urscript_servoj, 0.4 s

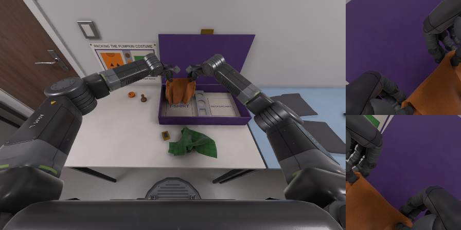R joints 67 25 -58 73 45 -56 28, 669 -112 989, 17 12 -98, 95 26 19, 0, tips 17 46 121, 23 62 126, 5 59 126, -13 52 122, -28 54 109. L joints 83 17 -87 67 54 -46 45, 670 16 990, 17 -12 -98, -93 30 -20, 0, tips 20 -47 122, 20 -61 127, 4 -54 125, -12 -49 122, -28 -52 109. Torso joints 339. Base. Head 0 52. Camera 76 -1 1423, 60 0 -80, 0 -100 0
servoj([1.1645, 0.4427, -1.0179, 1.2760, 0.7941, -0.9860, 0.4820]) # right
rq_move(255) # right
set_thumb([0.017, 0.046, 0.121]) # right
set_index([0.023, 0.062, 0.126]) # right
set_middle([0.005, 0.059, 0.126]) # right
set_ring([-0.013, 0.052, 0.122]) # right
set_little([-0.028, 0.054, 0.109]) # right
servoj([1.4417, 0.3037, -1.5140, 1.1659, 0.9400, -0.8063, 0.7803]) # left
rq_move(255) # left
set_thumb([0.020, -0.047, 0.122]) # left
set_index([0.020, -0.061, 0.127]) # left
set_middle([0.004, -0.054, 0.125]) # left
set_ring([-0.012, -0.049, 0.122]) # left
set_little([-0.028, -0.052, 0.109]) # left
set_torso([0.339])
set_base([0.000, 0.000, 0.0000])
set_head([-0.0013, 0.9059])

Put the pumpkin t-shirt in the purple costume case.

servoj([1.1118, 0.4942, -1.0181, 1.4045, 0.7660, -1.0273, 0.5502]) # right
set_thumb([0.022, 0.078, 0.101]) # right
set_index([0.019, 0.034, 0.114]) # right
set_middle([0.005, 0.044, 0.119]) # right
servoj([1.4322, 0.3602, -1.5446, 1.3041, 0.8928, -0.8432, 0.8866]) # left
set_thumb([0.021, -0.080, 0.100]) # left
set_index([0.020, -0.031, 0.113]) # left
set_middle([0.005, -0.043, 0.119]) # left
set_base([0.000, 0.000, -0.0004])
set_head([0.0006, 0.9061])
